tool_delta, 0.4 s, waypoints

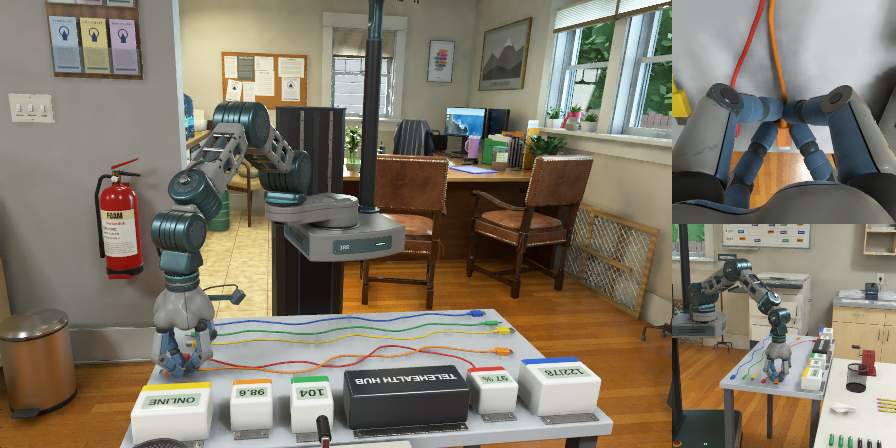R -264 487 765, 0 100 0, -58 0 -81, 16, tips 0 -14 153, 11 0 151, 0 21 156, -22 0 156. Base. Camera 509, 1 26 97, 100 -3 0

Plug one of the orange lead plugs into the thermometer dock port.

R506495479500500500485t500500500i500500499m500487494r512500495
